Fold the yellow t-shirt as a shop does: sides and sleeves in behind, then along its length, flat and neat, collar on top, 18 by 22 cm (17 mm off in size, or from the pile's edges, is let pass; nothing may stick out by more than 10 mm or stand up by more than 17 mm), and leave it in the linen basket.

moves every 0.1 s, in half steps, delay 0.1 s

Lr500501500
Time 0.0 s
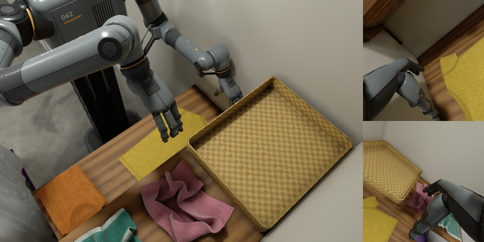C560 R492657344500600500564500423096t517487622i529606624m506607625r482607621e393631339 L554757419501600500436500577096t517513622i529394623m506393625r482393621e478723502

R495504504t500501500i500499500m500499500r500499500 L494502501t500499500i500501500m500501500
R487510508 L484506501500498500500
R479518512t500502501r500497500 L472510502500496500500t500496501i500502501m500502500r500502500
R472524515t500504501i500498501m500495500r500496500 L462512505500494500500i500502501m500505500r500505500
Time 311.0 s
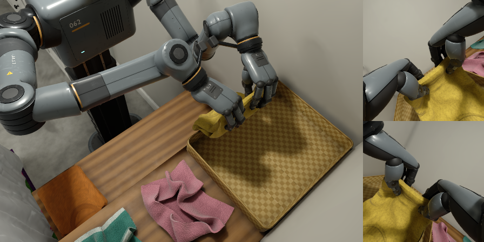C560 R538664345534593488573466440003t518540622i525560625m506560624r487554621e419635333 L554664358506593465454534582003t516465624i524446625m506446626r487451622e518701440

R513524482504500505500 L514524483505500504500
R514524481505500504500 L516524482505500504500
R515526479505500504500e508504503 L518524481505500504500
R516526477505500504500t502519492 L520524480505500504500
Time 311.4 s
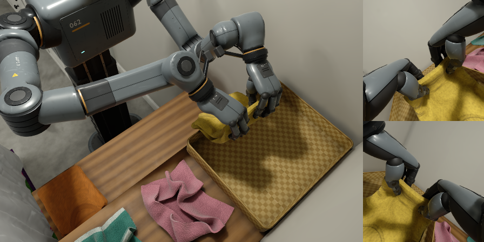C560 R541669341530595491574471439003t518540622i525560625m506560624r487554621e421637334 L557669354504595468453530583003t516465624i524447625m506446626r487451622e518700440

R519522477505498504500 L521524478505500504500
R519524477506498505500 L521524478505502504500
R519524477505500504500 L520524480505502504500
R518524476504500505500 L518524478505500504500
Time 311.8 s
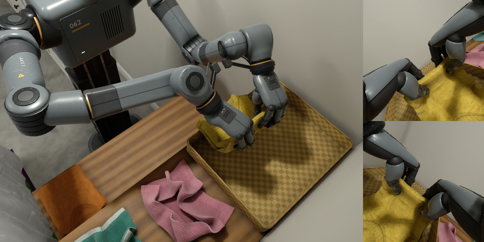C560 R545675337527596496575476439003t518540622i525560625m506560624r487554621e424639335 L561675349501596472453525585003t516465624i524447625m506446626r487451622e519698438

R518524476504498505500 L519524477505500504500
R518524476504498505500 L519522477505502504500
R519524477 L519522477505502504500
R519522477503500502500 L519522477
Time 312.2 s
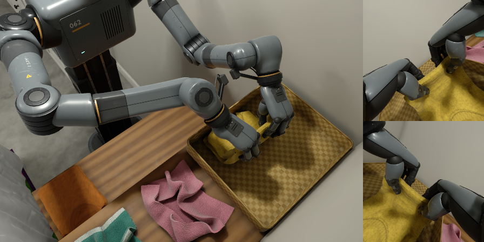C560 R549680331524597499577480439003t518540622i525560625m506560624r487554621e429642337 L565680344498597476453520586003t516465624i524447625m506446626r487451622e520695435

R519522477505500504500 L519522477503500502500
R518520476503500502500 L518520478503500502500
R516518477503500502500 L518518478502500504500
R516518477503500502500 L518518478502500504500
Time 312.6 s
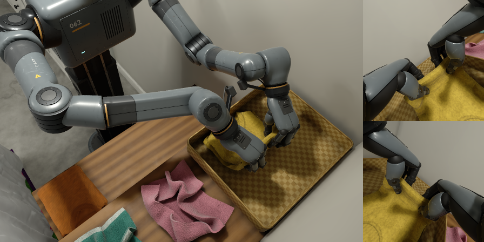C560 R554685326521598501577484439003t518540622i525560625m506560624r487554621e433644340 L570685339495598478453517587003t516465624i524447625m506446626r487451622e521692433

R515516479503500502500 L518516481
R517516480e523504516 L517516483502500501500
R516514482502500501500e521504515 L514512483503500502500
R513512482502500501500e522504518 L514512483e503484492
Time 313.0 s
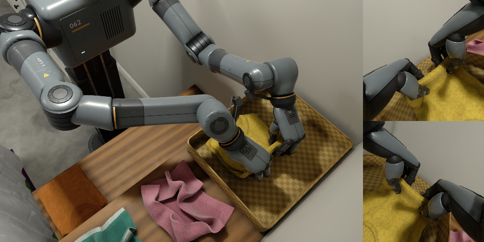C560 R557689322520598504578487438003t518540622i525560625m506560624r487554621e438646344 L573688335493598480453514587003t516465624i524447625m506446626r487451622e522687430

R513512482502500501500 L513512485502500501500e502486487
R512510484502500501500 L513512485
R512508484500500503500 L512506484
R509510487 L511508488503500500500
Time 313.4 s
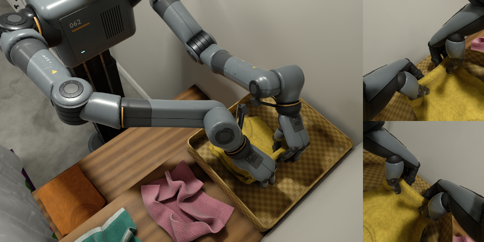C560 R560691318519598505578489438003t518540622i525560625m506560624r487554621e443647348 L576691331492598482453513587003t516465624i524447625m506446626r487451622e523684428

R510506490 L510506490
R506506492500500500500 L507506493502500501500
R502502494 L504502495
hold
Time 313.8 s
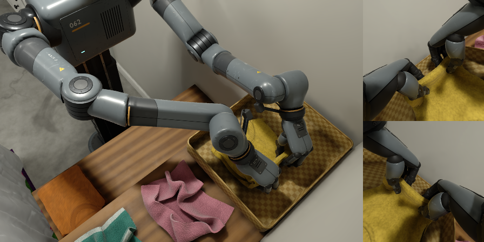C560 R562693316518598505578489438003t518540622i525560625m506560624r487554621e446648351 L578692329492598483453511587003t516465624i524447625m506446626r487451622e523681426

hold
L499500502
R500500500
hold
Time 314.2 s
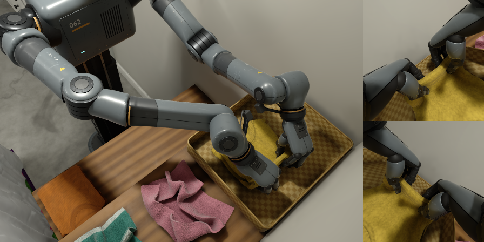C560 R562693316518598505578489438003t518540622i525560625m506560624r487554621e446648351 L578692329492598483453511587003t516465624i524447625m506446626r487451622e523681426

hold
hold
hold
L501500498t503475490i499515494m500509496r500500499
L502500497t502483494i499508496m500505497r500497499
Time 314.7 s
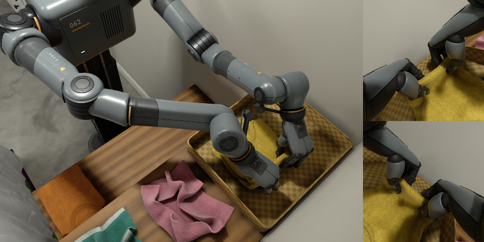C560 R562693316518598505578489438003t518540622i525560625m506560624r487554621e446648351 L578692329492598483453511587003t516465624i524447625m506446626r487451622e523681426

L504498495t501497498i500496499m500495498r499494499
L502498494t501497499i500497499m500498499r499493500
L502498494498500499500t500504500i501493499m500493499r499491500
L502500494497500498500t500503500i500496499m500496500
